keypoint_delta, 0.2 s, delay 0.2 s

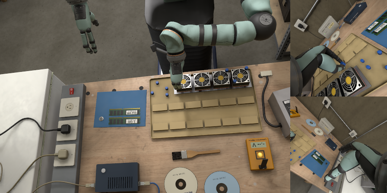R -291 655 497, 0 100 0, -3 0 -100, 81, tips 13 -10 103, 18 89 104, 3 90 105. L -65 928 437, -1 100 -1, -5 1 100, 1, tips 13 -29 104, 13 -49 106, 6 -37 57. Camera 1900, -18 90 39, 98 20 0

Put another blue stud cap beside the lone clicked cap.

R500500500500500500500500500 L601502506502499497502499506t501494498i501506498m500499497
